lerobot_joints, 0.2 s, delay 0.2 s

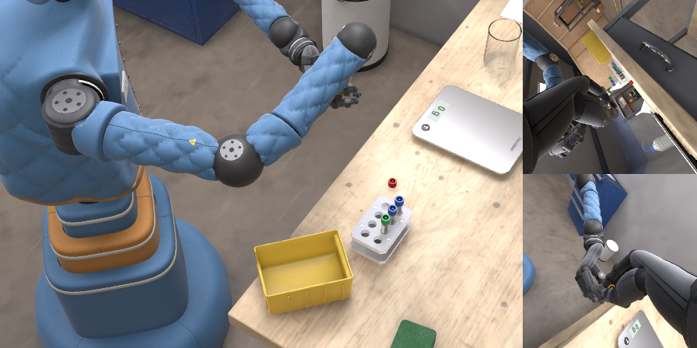R joints 98 37 -74 75 110 -78 -42, 594 -161 143, 0 0 -100, 16 99 0, 4, tips 16 36 123, 24 53 123, 6 60 123, -14 43 56. L joints 75 15 -84 82 29 4 -51, 621 -147 80, 85 -53 0, 53 85 0, 0, tips 24 -47 122, 25 -63 124, 6 -32 89, -14 -68 122. Torso joints 305. Camera 314 -1375 1409, 5 62 -78, 98 -17 -7
{"right_j1.pos": 97.9, "right_j2.pos": 36.6, "right_j3.pos": -73.6, "right_j4.pos": 75.1, "right_j5.pos": 110.5, "right_j6.pos": -77.9, "right_j7.pos": -41.9, "right_grip.pos": 4, "right_thumb_x.pos": 16.5, "right_thumb_y.pos": 35.9, "right_thumb_z.pos": 123.3, "right_index_x.pos": 24.0, "right_index_y.pos": 53.0, "right_index_z.pos": 123.4, "right_middle_x.pos": 5.6, "right_middle_y.pos": 60.4, "right_middle_z.pos": 122.6, "right_ring_x.pos": -13.5, "right_ring_y.pos": 42.5, "right_ring_z.pos": 56.1, "left_j1.pos": 74.8, "left_j2.pos": 14.9, "left_j3.pos": -84.1, "left_j4.pos": 81.7, "left_j5.pos": 29.1, "left_j6.pos": 4.3, "left_j7.pos": -50.8, "left_grip.pos": 0, "left_thumb_x.pos": 24.0, "left_thumb_y.pos": -47.2, "left_thumb_z.pos": 121.5, "left_index_x.pos": 24.9, "left_index_y.pos": -62.6, "left_index_z.pos": 123.7, "left_middle_x.pos": 5.6, "left_middle_y.pos": -32.1, "left_middle_z.pos": 88.6, "left_ring_x.pos": -14.4, "left_ring_y.pos": -68.1, "left_ring_z.pos": 122.5, "t1.pos": 305.0}

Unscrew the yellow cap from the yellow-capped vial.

{"right_j1.pos": 98.0, "right_j2.pos": 36.6, "right_j3.pos": -73.7, "right_j4.pos": 75.1, "right_j5.pos": 110.4, "right_j6.pos": -78.1, "right_j7.pos": -41.7, "right_grip.pos": 0, "right_thumb_x.pos": 18.5, "right_thumb_y.pos": 62.3, "right_thumb_z.pos": 111.5, "right_index_x.pos": 24.0, "right_index_y.pos": 48.6, "right_index_z.pos": 121.5, "right_middle_x.pos": 5.6, "right_middle_y.pos": 38.9, "right_middle_z.pos": 111.0, "right_ring_x.pos": -13.4, "right_ring_y.pos": 42.4, "right_ring_z.pos": 56.3, "left_j1.pos": 74.8, "left_j2.pos": 15.0, "left_j3.pos": -84.2, "left_j4.pos": 81.6, "left_j5.pos": 29.2, "left_j6.pos": 4.4, "left_j7.pos": -50.7, "left_grip.pos": 0, "left_thumb_x.pos": 25.1, "left_thumb_y.pos": -52.9, "left_thumb_z.pos": 116.0, "left_index_x.pos": 24.1, "left_index_y.pos": -51.5, "left_index_z.pos": 119.6, "left_middle_x.pos": 5.6, "left_middle_y.pos": -38.1, "left_middle_z.pos": 95.4, "left_ring_x.pos": -13.5, "left_ring_y.pos": -56.4, "left_ring_z.pos": 118.8, "t1.pos": 305.0}
